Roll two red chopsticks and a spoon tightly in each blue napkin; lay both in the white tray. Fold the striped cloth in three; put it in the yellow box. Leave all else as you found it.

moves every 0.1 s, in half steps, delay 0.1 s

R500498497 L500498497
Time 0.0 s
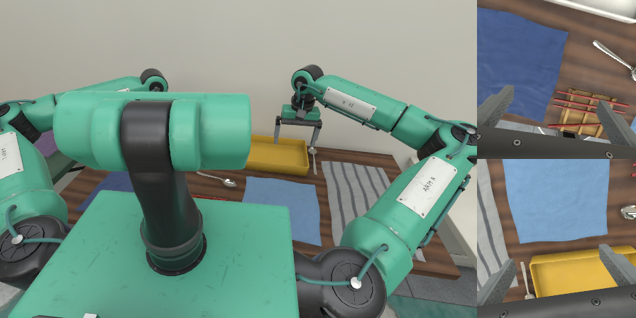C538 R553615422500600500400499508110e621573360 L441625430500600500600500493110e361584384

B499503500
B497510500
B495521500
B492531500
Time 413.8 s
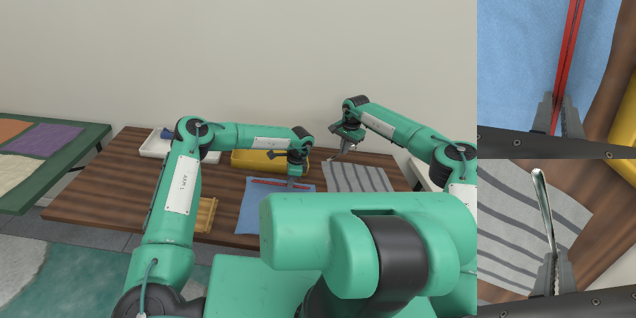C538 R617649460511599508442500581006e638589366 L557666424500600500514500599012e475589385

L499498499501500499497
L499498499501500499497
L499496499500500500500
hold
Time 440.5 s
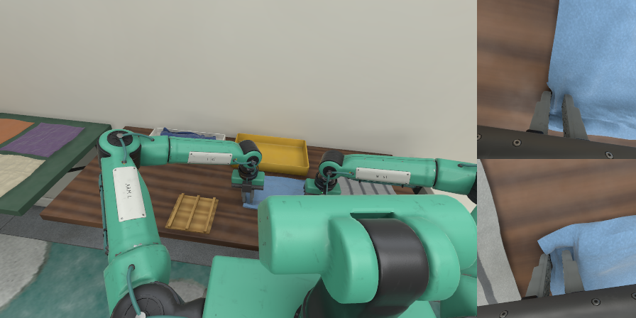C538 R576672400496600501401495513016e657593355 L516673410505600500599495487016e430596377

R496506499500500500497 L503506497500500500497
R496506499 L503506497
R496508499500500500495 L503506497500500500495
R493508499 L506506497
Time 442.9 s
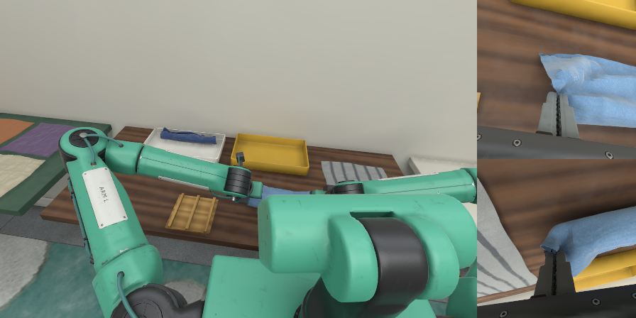C538 R574655394494577563401489504003e665585345 L517656404521577560597490479003e416589367

hold
hold
hold
hold
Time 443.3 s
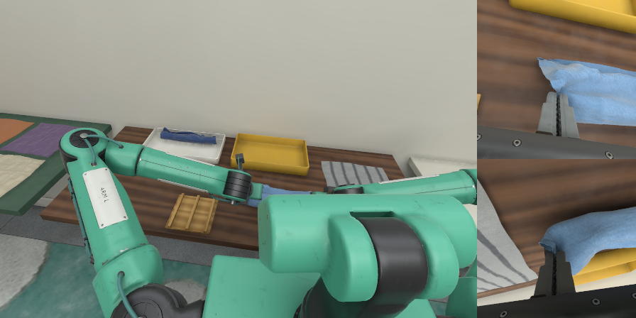C538 R574655394494576565401489504003e665585345 L517656403522576561597490478003e416590367

hold
hold
hold
hold
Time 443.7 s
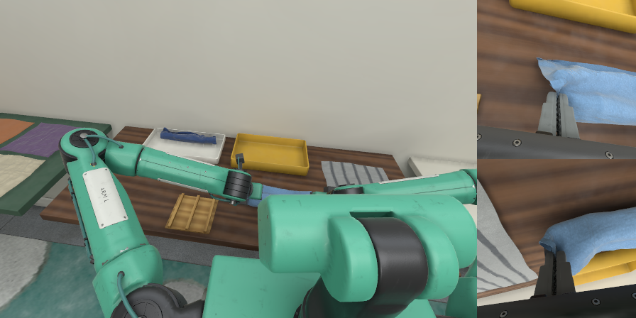C538 R574655394494576565401489504003e665585345 L517656403522576561597490478003e416590367

R500484497 L499482496
R500466494 L499464493
R499456490 L499456490
R499454487 L499454487
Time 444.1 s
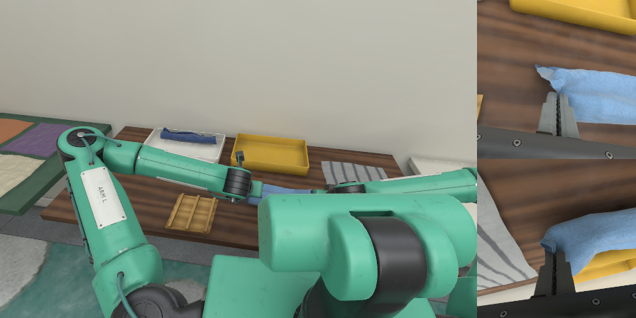C538 R574652394494576565401489504003e665583344 L517652403522576561597490478003e415588366

R497452486499500499500 L497452486497500500500
R499452482496500499500 L497452483496500501500
R497454477493500501500e503470480 L497454477493500501500e496468484
R496458473489500503500 L497458472490500501500
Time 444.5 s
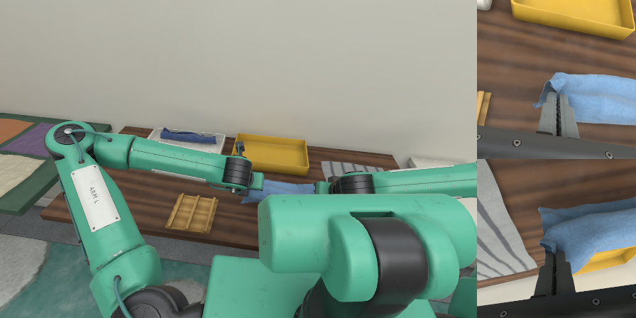C538 R574641391494577564401490504003e666577341 L517642400522577560597489479003e414582362

R497462472487500501500 L496462470487500501500
R497470475487500501500 L494470475486500503500
R496482484492500500500 L497482486
L500494494497500500500
